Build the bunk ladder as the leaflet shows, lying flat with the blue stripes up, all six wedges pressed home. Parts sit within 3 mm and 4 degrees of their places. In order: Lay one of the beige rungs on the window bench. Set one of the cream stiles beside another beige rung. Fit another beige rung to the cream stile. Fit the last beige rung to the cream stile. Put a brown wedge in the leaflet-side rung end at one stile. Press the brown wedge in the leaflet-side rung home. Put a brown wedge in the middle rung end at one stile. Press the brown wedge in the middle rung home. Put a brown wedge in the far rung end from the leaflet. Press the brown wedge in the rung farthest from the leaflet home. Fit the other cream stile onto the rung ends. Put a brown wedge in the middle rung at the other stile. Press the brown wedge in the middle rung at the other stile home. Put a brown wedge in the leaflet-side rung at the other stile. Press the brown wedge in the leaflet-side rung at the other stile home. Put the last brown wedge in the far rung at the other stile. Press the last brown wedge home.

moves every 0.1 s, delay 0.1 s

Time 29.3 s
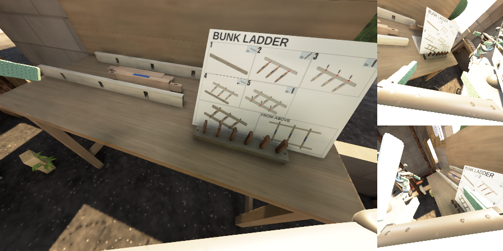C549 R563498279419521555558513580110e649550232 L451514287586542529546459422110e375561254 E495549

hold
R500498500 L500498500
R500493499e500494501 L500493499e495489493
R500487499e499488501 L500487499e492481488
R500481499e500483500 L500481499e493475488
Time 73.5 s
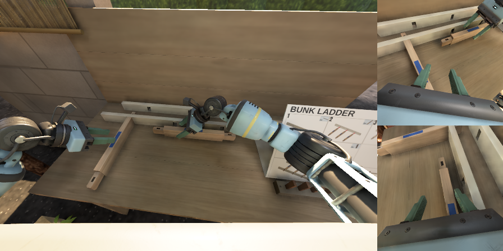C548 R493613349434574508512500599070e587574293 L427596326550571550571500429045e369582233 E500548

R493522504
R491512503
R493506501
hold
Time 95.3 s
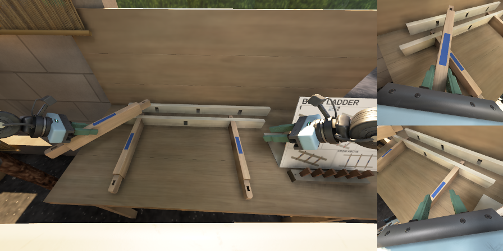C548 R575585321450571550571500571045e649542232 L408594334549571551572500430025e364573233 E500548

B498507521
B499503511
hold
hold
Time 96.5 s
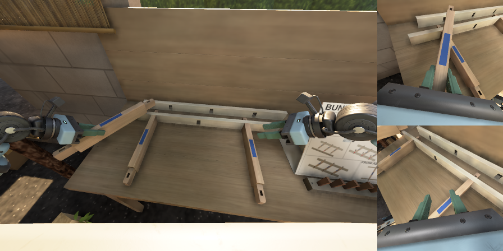C548 R570589330445571544562500578045e645546247 L421594332546570554576501435025e366576235 E500548

R479518538499486499500 L554496499502494498500
R479518537500486499500 L554496499502495498500
R479518537501485499500 L554496500501495498500
R479518537500485499500e466512544 L554496500501495499500
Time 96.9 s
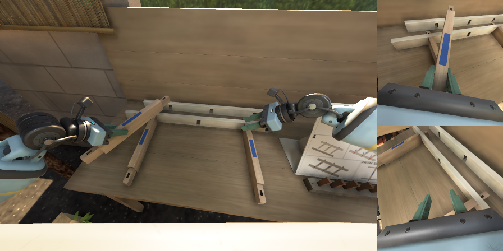C548 R561597346438572530544500590045e634552267 L444593332542569559582500442025e377587248 E500548

R479518538500486499500 L554495500502495499500
R480517538501487499500 L554495499502495498500
R482517534501487499500 L553495498502495498500
R486512526500490499500 L553496496502494499500
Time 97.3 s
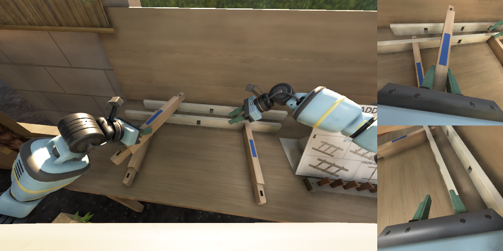C548 R552603360434573517525500597045e620556281 L465591332538568563586500449025e391595260 E500548

R491508518500494499500 L553496495502494499500
R497504510 L553495493502494499500e549503528
L552495491501494499500e540490532
R501500500501500500500 L551495487501493498500e532473538
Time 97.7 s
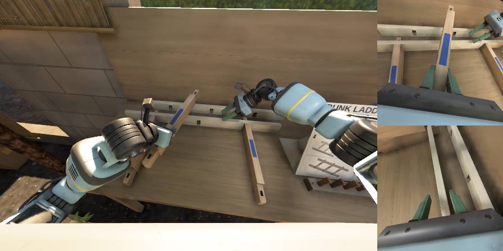C548 R548607369433573510514500599045e607559290 L489590330531566568591500458025e413600272 E500548

L549496482502492498500e529458543
L544497475502491499500e534453542
L537498471502491499500e541460532
L523499471501493499500e534474518
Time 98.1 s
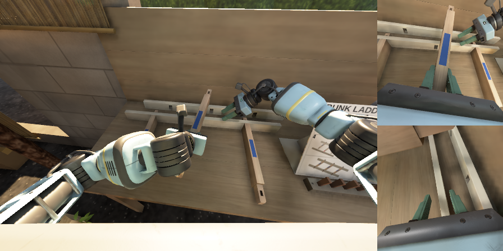C548 R548607369433573510514500599045e607559290 L510588322523564573595500470025e428584290 E500548

L509500474501495499500e523486508
L503501476501495499500e519489505
L504501476501496499500e519466513
L500504477500496500500e515450518
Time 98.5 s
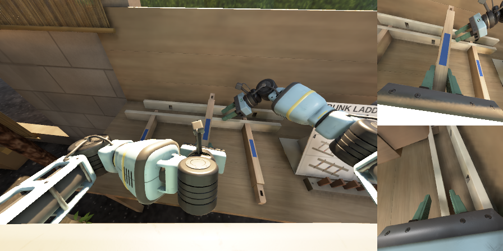C548 R548607369433573510514500599045e607559290 L517588309515562577598499481025e442571297 E500548

L494507481500497501500e512454513
L494507488500498500500e508473506
L497502495e504489502
L499500499
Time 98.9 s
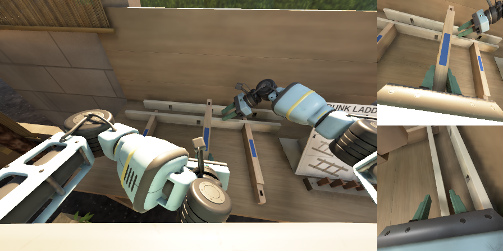C548 R548607369433573510514500599045e607559290 L516591302512562578599499485025e444559301 E500548

hold
hold
L500499500501499501500
R500503500 L499503500
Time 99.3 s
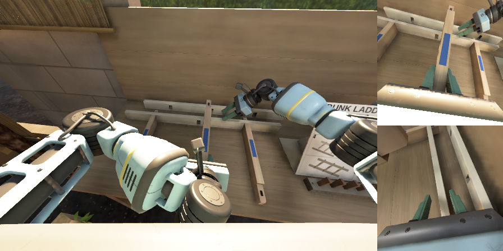C548 R548607369433573510514500599045e607559290 L516590302512562578599499485025e445559301 E500548

R498513501 L497513500499500500500e497496501
R496522501 L494522501497500500500e494490502
R494526502499499500500 L492527502497499501500e495486503
R494524502 L491529502497498501500e498486502
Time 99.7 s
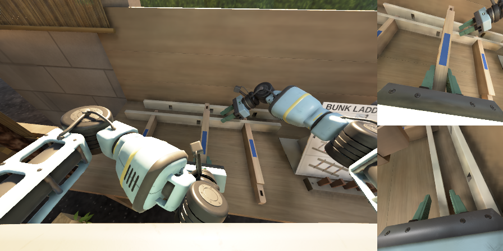C548 R547612369433573510514500599045e605561290 L515596302511564576599500486025e443557302 E500548

R491518502 L491530502497499501500e500486502
R491510501500500500460 L491530501496499501500e502486502
R495504500500500500460 L490530501496499501500e504488501
R499500500501500500460 L492527502497499501500e502497500
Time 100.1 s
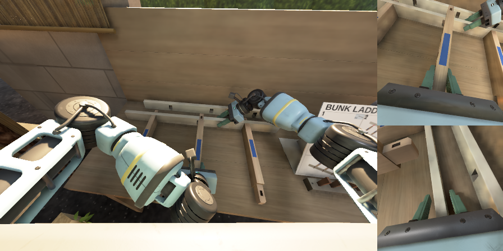C548 R544621370432573509513501599041e599565292 L511609303509568573599501487025e443551303 E500548

L495523502e500506499
R500500500500500500500 L498519502e500509499
L500513505
L501508507
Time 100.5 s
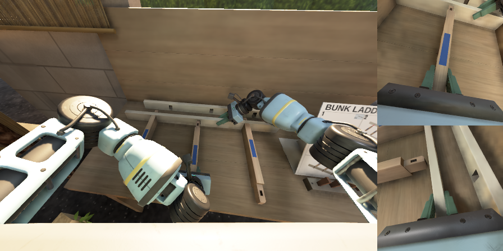C548 R543621370432573509514500599022e600565292 L509620304508570571599501488025e443552303 E500548

L501503510
L501501510
L501501510500499500500
L500501509
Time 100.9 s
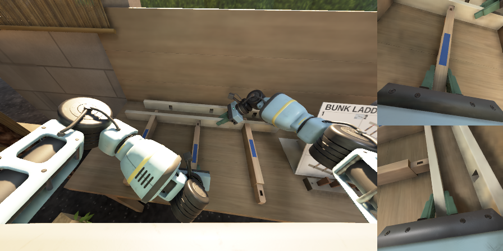C548 R543621370432573509514500599022e599565292 L509622308508570571599501488025e442553303 E500548

hold
L499501502
hold
hold
L500501510
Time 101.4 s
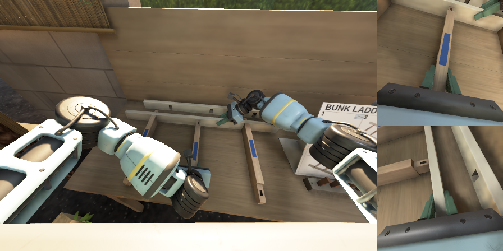C548 R543621370432573510514500599022e599565292 L510622310509570571599500488025e442552303 E500548

L502501519
L502501524
L502501523e499494501
L501501519
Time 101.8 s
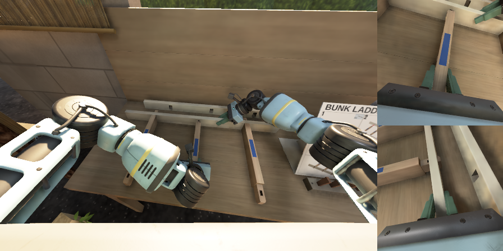C548 R543621370432573510514500599022e599565292 L510622316508570571599500488026e440551303 E500548

L501501514
L500501508
hold
hold
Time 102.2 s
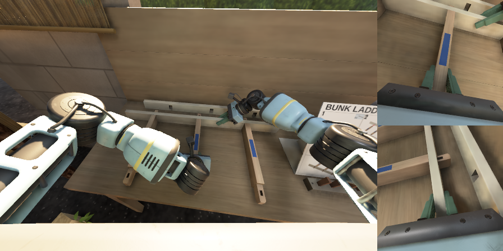C548 R543621370432573510514500599022e600565292 L511622322508570571599500488026e440550303 E500548

R500500499499500500520 L500500501
R500498499 L500500501500499501520
R502490500
R505480499500499500486 L500498499500500500500
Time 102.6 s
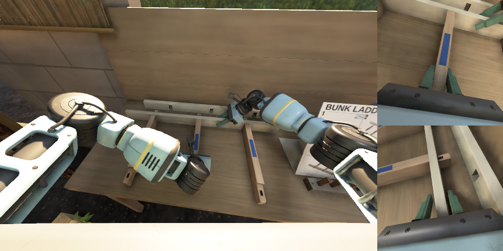C548 R543620370432573509514501599042e600564292 L511622322507570571599501489041e440550303 E500548

R507468496 L497488496500501500500
R509461492 L491478495500503500500
R508460482 L479470495500508500500e468473499
R505467473 L467468496500513500500e449465495
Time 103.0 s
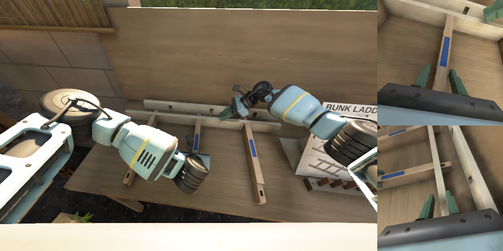C548 R546608368432573509514500599027e606559290 L509617321509570570599501486045e437546303 E500548

R500484464 L458472499500516500500e435465487
R495502457 L453479500499517500500e427471477
R492514458 L451483501499517500500e424476467
R491521462 L451486502499516499500e426481458
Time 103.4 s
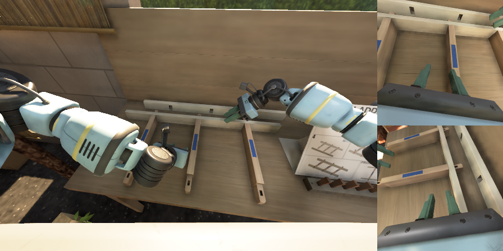C548 R547600354433573509514500599027e621556281 L492605321524570567594501465045e411533298 E500548

R493519471 L450489503499515499500e429494449
R495512481e508501492 L450490503500514500500e432508440
R497505491 L449492504500512500500e440513437
R499501498 L448493506500511500500e452512437
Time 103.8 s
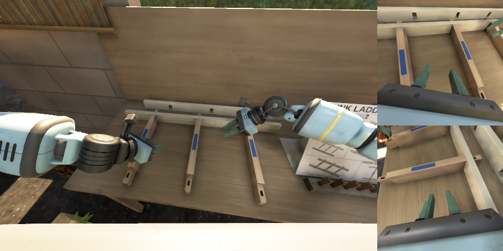C548 R543607341433573509514500599027e626557275 L470599322539571559583501444045e379529276 E500548

L450495506500509500500e464510443
L451495506501507500500
L452496506501506500500
L453495507501505500500
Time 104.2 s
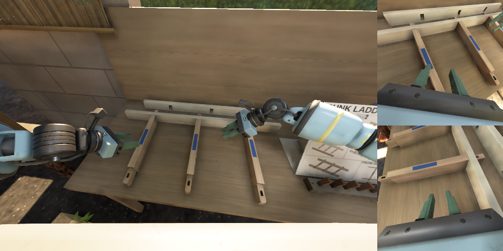C548 R543608340433573509514500599027e627557275 L448597324547571553575501433045e363534251 E500548

L460497506500503500500
L469499504500502500500e495513478
L481499502
hold
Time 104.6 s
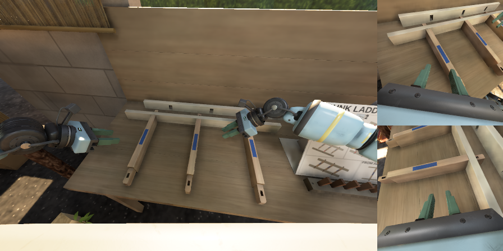C548 R543608340433573509514500599027e627557275 L430595326550570551571501430045e359537238 E500548

hold
hold
L500501500
hold
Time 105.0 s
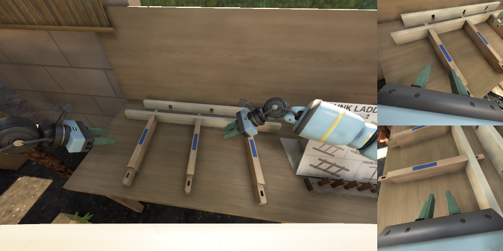C548 R543607340433573509514500599027e627557274 L428594326550570551571501429045e358538236 E500548

B500500499
B501504493
B502511482
B503518470
B504524460
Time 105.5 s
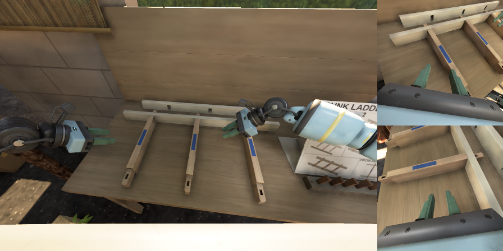C548 R543607340433573509513500599027e626557275 L428594326550570551571501430045e357538236 E500548

B505528453
B505531448
B506533444
B506533444
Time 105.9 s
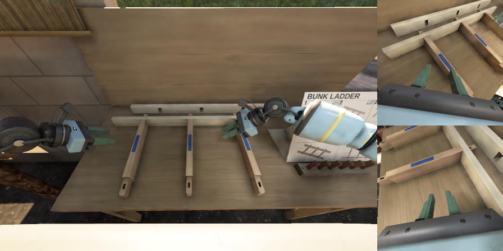C548 R543607340433573509514500599027e627557274 L428595326550570551571501429045e358538236 E500548

B506531447
B505528452
B504524460
B503518470
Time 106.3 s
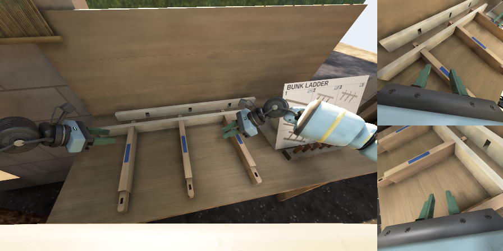C548 R543607340433573509514500599027e627557273 L428595326550570551571501429045e358538238 E500548

B502511481
B501504492
hold
hold
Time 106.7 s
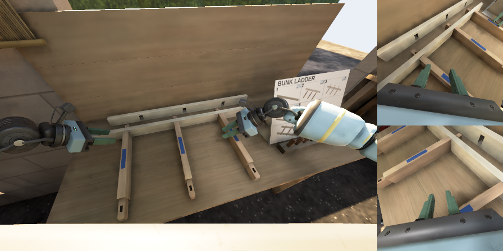C548 R543607340433573509514500599027e627557274 L428595326550570551571501429045e359538236 E500548

hold
hold
R509500498500504500500
R520499496500509500500
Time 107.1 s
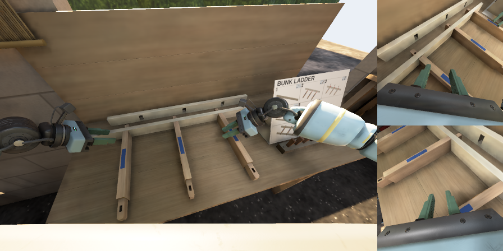C548 R543607340433573509513500599027e627557274 L428595326550570551571501429045e358538236 E500548

R530498494500514500500
R536496493500516500500
R539495493500517500500
R539494493500518500500
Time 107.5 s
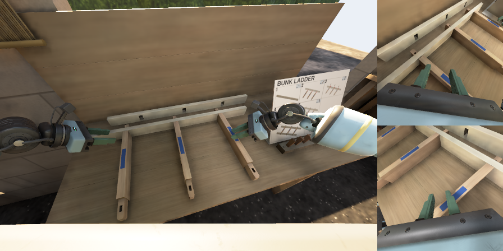C548 R555606338436573521532500595027e635554264 L428595326550570551571501429045e358538236 E500548

R538494493500518500500
R539494493500518500500
R539494493500517500500
R539494493500517500500
